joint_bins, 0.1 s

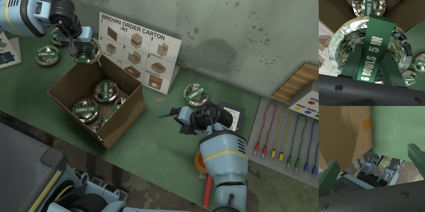R joints 124 74 -123 101 -45 70 11, 398 -333 255, -9 64 -76, -1 -76 -65, 110. L joints 115 21 -92 85 -82 93 -95, 504 88 342, 7 2 -100, -36 93 -1, 31. Torso joints 503. Base. Camera 121 -407 1054, 37 17 -91, 41 -91 0

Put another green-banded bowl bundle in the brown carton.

128 128 128 128 128 128 128 255 128 121 128 128 130 125 100 60 128 128 128 128
